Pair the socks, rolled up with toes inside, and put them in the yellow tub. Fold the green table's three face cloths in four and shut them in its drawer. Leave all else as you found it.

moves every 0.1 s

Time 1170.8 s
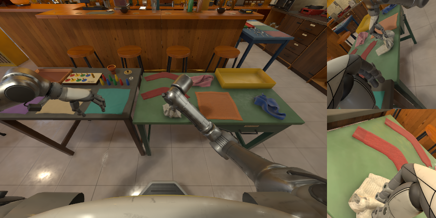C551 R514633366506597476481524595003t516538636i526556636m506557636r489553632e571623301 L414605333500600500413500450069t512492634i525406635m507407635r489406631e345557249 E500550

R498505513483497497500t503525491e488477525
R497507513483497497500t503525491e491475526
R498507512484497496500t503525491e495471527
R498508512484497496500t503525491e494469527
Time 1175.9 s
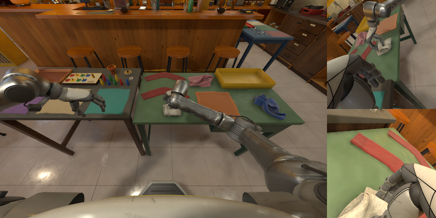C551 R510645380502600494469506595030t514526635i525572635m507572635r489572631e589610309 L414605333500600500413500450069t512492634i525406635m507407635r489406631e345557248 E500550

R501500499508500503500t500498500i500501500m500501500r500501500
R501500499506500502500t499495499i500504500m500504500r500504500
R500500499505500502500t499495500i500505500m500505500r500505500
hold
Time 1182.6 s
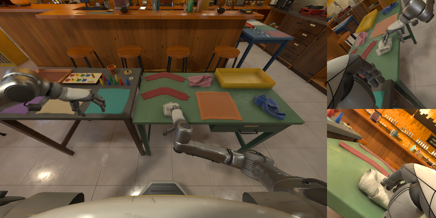C551 R515651357497591542494458591104t509490633i525612635m507612636r489612632e599630278 L414605333500600500413500450069t512492634i525406635m507407635r489406631e345557249 E500550

R501516497504500500500t500501500i500499500m500499499r500499500
R501513494508501501500t500504501i500498501m500499500r500496500
R501512490511501501500t500501500i500498500r500500499
R501511488512501501500i500498501r500498500
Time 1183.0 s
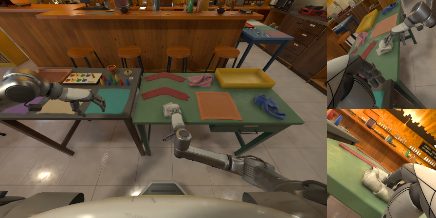C550 R515656355497585552495448585104t509493634i525615634m507615635r489610631e599633272 L414605333500600500413500450069t512492634i525406635m507407635r489406631e345557249 E500550

R501510489513501501500t500503501i499494502m500495501r500496500e500506485
R501509490513501501500t500499500m500496500r500498500e500505488
R500508490513501500500t500502500i500495502m500492501r500496500e498505490
R501507490513501500500e497505491
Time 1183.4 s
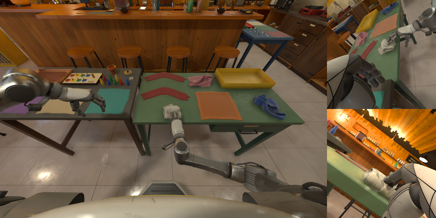C550 R515658352497573568497432573104t509493634i525616634m507614635r489609631e599635266 L414605334500600500413500450069t512492634i525406635m507407635r489406631e345557249 E500550

R501506491513501501500t501504500r500495500e497504493
R501505492513501501500t501504500i500497501m500499500r500496500e496503495
R501505492513501501500t501504500r500495500e495502498
R501505493514501501500t501504500
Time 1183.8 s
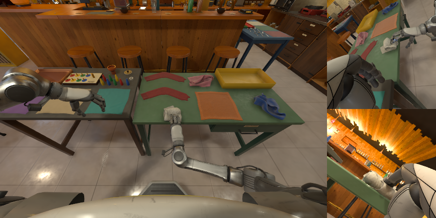C550 R515660349498559581498419559099t510498634i525613635m507613635r489605631e598636264 L414605334500600500413500450069t512492634i525406635m507407635r489406631e345557249 E500550

R501504493514501500500i500496501m500497500r500502500
R501504494514501500500t500508501i500493502m500494501r500502500
R501503494513501500500t500502500i500498501m500496501r500495500
R501503494513501501500t501503500i500503499m500494500
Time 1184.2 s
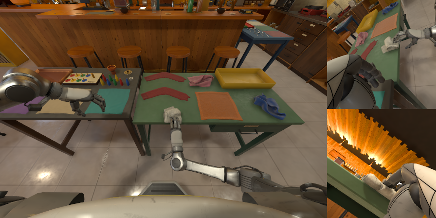C550 R515661347499541591499409541088t511504635i525608636m507610635r489605631e595637264 L414605334500600500413500450069t512492634i525406635m507407635r489406631e345557249 E500550

R500503495514501501500m500492500r500494500
R500502496513501500500t500503500m500490500r500495500
R501501497510501500500m500489500r500495500
R501501497507501500500t500503500i500499500m499500500r500504500
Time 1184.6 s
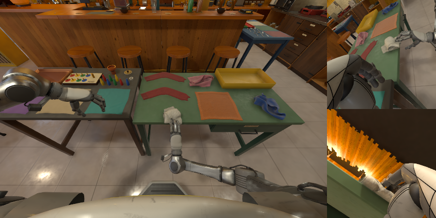C550 R515661346500524597500403524082t511506634i525609636m507600635r489597631e590639265 L414605333500600500413500450069t512492634i525406635m507407635r489406631e345557249 E500550

R501501498505501500500t500499500i500502500m500499500r500499500
R501500499503500500500t500500499i500500499m500497500
Ri500497499
Rt500501500i500492500m500495500
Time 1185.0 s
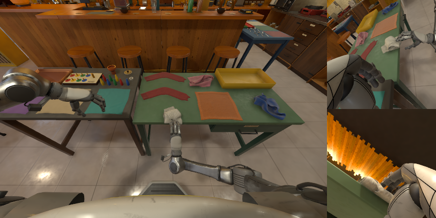C550 R515661345500519598500402519080t511507634i525607636m507599635r489596631e589639266 L414605333500600500413500450069t512492634i525406635m507407635r489406631e345557249 E500550

Ri500490500
Rt500502500i500497500m500499500
Rt500509500i500499501m500498500
Rt500499500i500499500
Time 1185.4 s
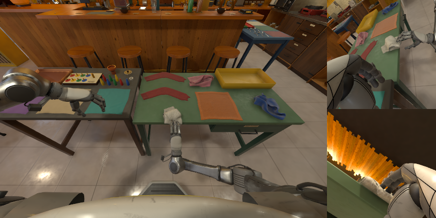C550 R515661345500520598500402520073t512510634i525602636m507597635r489596631e589639266 L414605333500600500413500450069t512492634i525406635m507407635r489406631e345557249 E500550

Rt500497500i500496500
Ri500498499
Ri500496500m500498500
Ri500495500
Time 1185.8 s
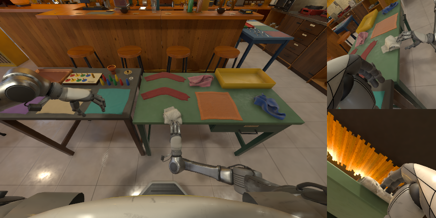C550 R515661345500520598500402520074t511507634i525599635m507597635r489596631e589639266 L414605333500600500413500450069t512492634i525406635m507407635r489406631e345557249 E500550

R500498499t500507500i500496501r500497500
R500496499t500500501i500498500r500499500
R500493499499500501500t500498500i500497500r500501500
R500489498498499501500
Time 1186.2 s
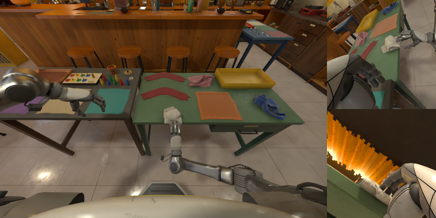C550 R515659345500521598500402521072t512508634i525596635m507595635r489595631e590639266 L414605333500600500413500450069t512492634i525406635m507407635r489406631e345557249 E500550

R500486498497499500500m500501500
R500485498497499500500t500499500m500501500
R500485499497498500500t500499500i500501500r500501500
R500487499497498500500t500499500
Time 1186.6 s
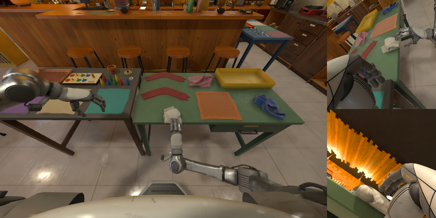C550 R514654345498526597500403526073t511506634i525595635m507596635r489596631e594638265 L414605333500600500413500450069t512492634i525406635m507407635r489406631e345557249 E500550

R501488500496498500500t500497500i500503500m500502500r500503500
R502490503492498500500i500504500m500503500r500503500
R502491507489497500500i500502500e513493505
R503493510488497499500t499496500i500504500m500504500r500504500
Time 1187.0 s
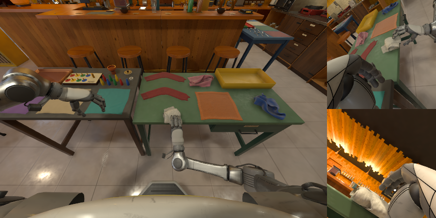C550 R514650347494538593498407538079t511503634i525599635m507599635r489599631e598635266 L414605333500600500413500450069t512492634i525406635m507407635r489406631e345557249 E500550

R502495510489497499500
R502498507493498500500
R501502503497498501500t500501500i500499500m499500500r500500501
R501508501t500501500i500499500m500499500r500499500
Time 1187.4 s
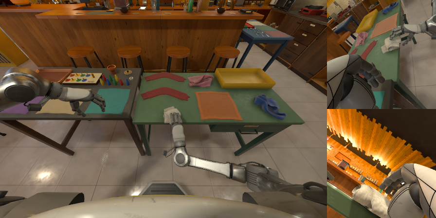C550 R515651350492546588497411546084t510501634i525601635m506601635r489602631e601634267 L414605333500600500413500450069t512492634i525406635m507407635r489406631e345557249 E500550

R501513501501500500500t500502500i500498500r500498500
R501517501t500504500i500498500m500499500
R501518500501500500500t500500499i500499500r500499500
R500517499501500500500t500501500i500499500m500499500r500497500
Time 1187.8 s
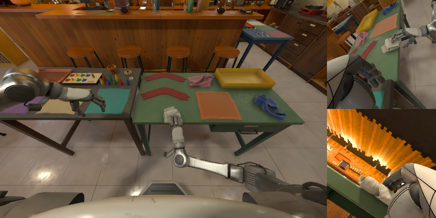C550 R515658350492545589497410544081t511503634i525600635m506601635r489600631e599635267 L414605333500600500413500450069t512492634i525406635m507407635r489406631e345557249 E500550

R500514498503500500500t500507501i500495501m500497500r500494500
R501510495507500501500t500502500i500496500m500497500r500498500
R501508493510500501500t501503500i500498500m500499500r500497500
R500506491511500501500t500502500i500495501m500498500
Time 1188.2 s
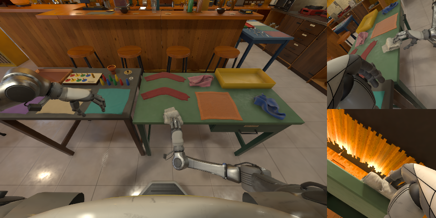C550 R515661349492534594498406534082t511507634i525605634m506604635r489599631e596636267 L414605334500600500413500450069t512492634i525406635m507407635r489406631e345557249 E500550

R500504491511500501500t500499500i500497501m500499500r500499500
R501503492511500501500t500502500m500499500r500495500
R501502494509500501500t500503500i500494501r500498500
R500501495507500500500t500499500i500497501m500499500r500499500
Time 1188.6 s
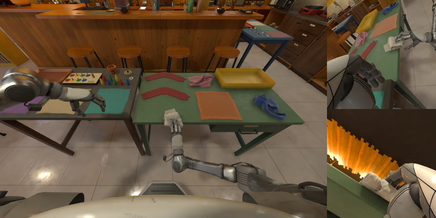C550 R514661346491520598499402520079t512509634i525604635m506605635r489599631e593637268 L414605334500600500413500450069t512492634i525406635m507407635r489406631e345557249 E500550

R500500496504500500500t500501500i500494500m500496500r500496500
Rt500501500i500491500m500492500r500494500
Ri500488500m500489500
Rt500499500i500497501m500499501r500499500
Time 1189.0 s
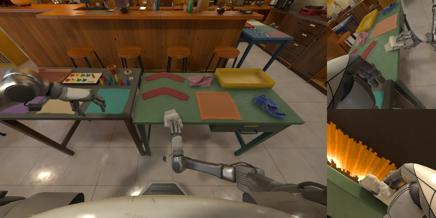C550 R514661346491517598499402517074t512509634i525600635m507599635r489595631e592637268 L414605334500600500413500450069t512492634i525406635m507407635r489406631e345557249 E500550

R501501500500500500500t500507500i499494501m500498500r500499500
Rt500501500i500498501m500497500r500497500
Ri500499500
Rm500495500
Ri500499500
hold
Rt500501500i500497501m500499500r500500501
Rt500506500i499494501m500498500
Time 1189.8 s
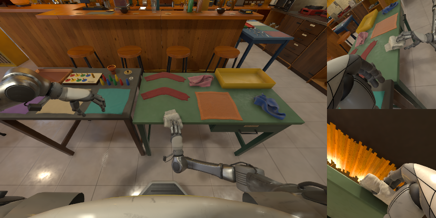C550 R514661346491517598499401517075t512511634i525603635m507601635r489595631e592637268 L414605334500600500413500450069t512492634i525406635m507407635r489406631e345557249 E500550

R501500500500500500500t500501500i500495500m500499500r500495500
R501499500501500500500t500501500i500492500m500499500r500495500
R500499501i500489500
R500499501501500501500t500503500i500493501r500495500
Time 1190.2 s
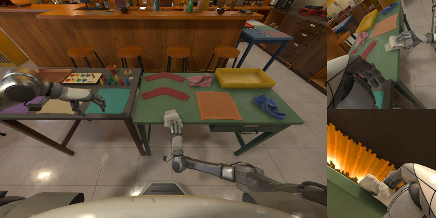C550 R514661346491516598499401515071t512513634i525599635m507601635r489594631e591637268 L414605334500600500413500450069t512492634i525406635m507407635r489406631e345557249 E500550

R501498501502500501500i499496501m500498501r500501500
R501498501503500500500t500499500i500498500m500498500r500499500
R501498501t500501500i499500500m500495500r500495500
R500497500502500500500t500502500m500492500r500491500
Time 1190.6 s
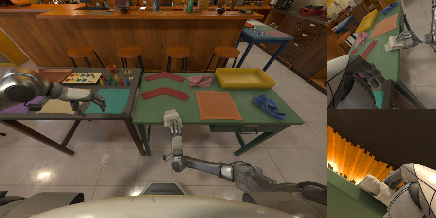C550 R514660346491512599499401512068t513514634i525599635m506599635r489592631e591637269 L414605334500600500413500450069t512492634i525406635m507407635r489406631e345557249 E500550

R500497500503500500500m500489500r500489500
R501497500t501505500i500499500m500488500r500489500
R501497500501500500500t501508500m500488500r500495500
R501497499501500500500t501509500m500488500r500495500
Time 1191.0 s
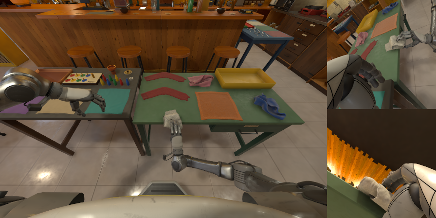C550 R514658346491509599499400509058t513520634i524598635m506589636r489582632e590637270 L414605334500600500413500450069t512492634i525406635m507407635r489406631e345557249 E500550

R501497499t500499499i500498500m500499499r500505500
R501497499501500501500t500503499i500493500m500497499r500503500
R501497499t500499500i500498500m500498499r500497500
R501496499t501504501i500497500m500499500r500490500
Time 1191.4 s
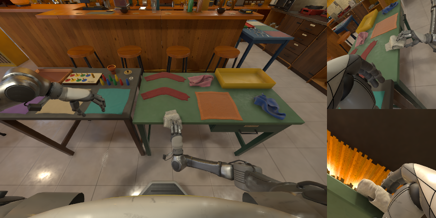C550 R514657346491508599500400508050t514524634i524594635m506587635r489584632e590637270 L414605333500600500413500450069t512492634i525406635m507407635r489406631e345557249 E500550

R501496499t501506501i500495500r500488500
R501496499t502510500i500491500r500489500
R501496499t501509500i500489500r500494499
R501496499499500500500t501504500i500489500r500493499
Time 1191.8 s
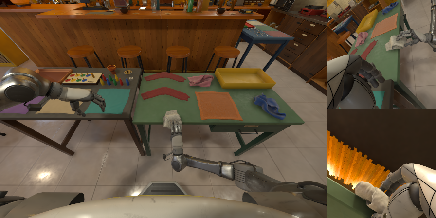C550 R514656346491508599500400508038t516532634i524586635m506587635r489571632e591637270 L414605333500600500413500450069t512492634i525406635m507407635r489406631e345557249 E500550

R500496499t500502500i500489500r500494499
R500496499499500500500t501503500i500489500r500495500
R501497499499500500500i500491500r500495500
R501497499499500500500t501504500r500495500
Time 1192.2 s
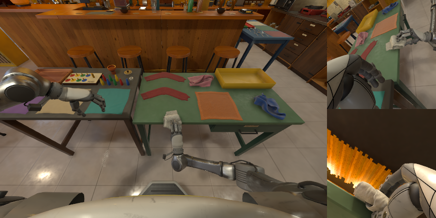C550 R514655346491510599499400509030t516535635i525575636m506587635r489566632e592637270 L414605333500600500413500450069t512492634i525406635m507407635r489406631e345557249 E500550

R501497499t501504500i500493500r500494500
Rt501505500i500492500r500494500
R501499500499500500500t501506500i500492499r500493499
R501499500t501507499i500490499r500492499
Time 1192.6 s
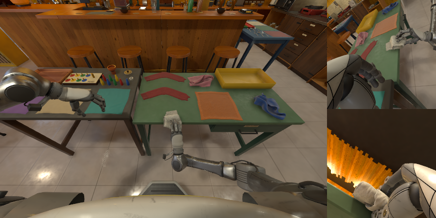C550 R514654346491510599499401510027t516536636i525572637m506587635r489562633e593636269 L414605333500600500413500450069t512492634i525406635m507407635r489406631e345557249 E500550

Rt501506498i499492498m500499500r500503499
R501500499t501512496i499489497m500496499r500509499
Rt502519494i498486496m500494499
Rt502520493i498485495m500494499
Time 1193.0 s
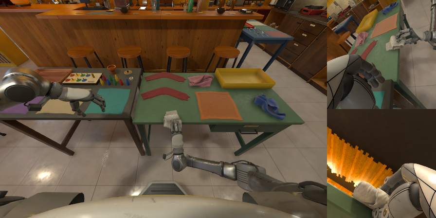C550 R514654346491511599499401511019t517541634i526570637m506583635r488569632e593636269 L414605333500600500413500450069t512492634i525406635m507407635r489406631e345557249 E500550

Rt502517494
Rt501516494i497484495r500497499
Rt501515494
Rt501515494r500496499
Rt501515494i498483495
Rt501515494r500498499
Rt501515494
